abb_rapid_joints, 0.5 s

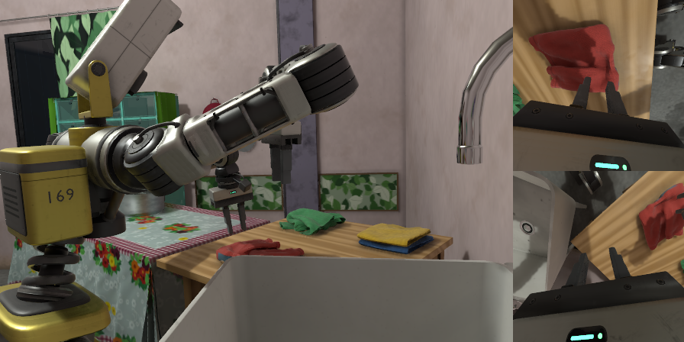R joints 132 55 -109 118 -62 93 -98, 351 -216 274, -1 1 -100, 39 92 1, 39. L joints 68 19 -70 103 65 -104 142, 426 33 106, 14 -1 -99, -91 40 -13, 28. Torso joints 305. Base. Camera -309 -838 400, 68 72 -12, 72 -69 -5
T_ROB_R: MoveAbsJ [131.7,55.5,-109.4,118.1,-61.8,93.0,-97.7], vmax, fine, tool0;
T_ROB_R: g_MoveTo 38.6;
T_ROB_L: MoveAbsJ [68.5,19.2,-70.3,102.9,64.5,-103.7,142.4], vmax, fine, tool0;
T_ROB_L: g_MoveTo 28.5;
Set_torso [305.4];
Set_base [0.0,0.0,0.0];

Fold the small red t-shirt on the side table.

T_ROB_R: MoveAbsJ [127.7,53.6,-111.6,114.5,-64.9,88.8,-92.5], vmax, fine, tool0;
T_ROB_L: MoveAbsJ [72.7,21.8,-72.0,98.8,69.5,-100.4,118.8], vmax, fine, tool0;
Set_base [0.3,0.0,0.0];
